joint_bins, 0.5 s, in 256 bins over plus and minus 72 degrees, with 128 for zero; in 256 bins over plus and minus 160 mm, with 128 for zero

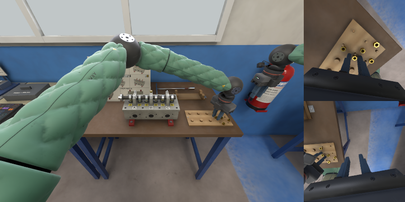R joints -23 115 13 110 108 -71 17, 653 -563 152, 0 0 -100, 14 -99 0, 28. L joints 101 -12 -109 84 -76 70 27, 618 -381 24, 0 0 -100, -90 -43 0, 21. Torso joints 562. Base. Head 0 39. Camera 147 -9 531, 77 0 -64, 0 -100 -1

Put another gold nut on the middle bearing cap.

128 128 128 128 128 128 128 64 128 128 128 128 128 128 128 0 128 128 128 128 128 128
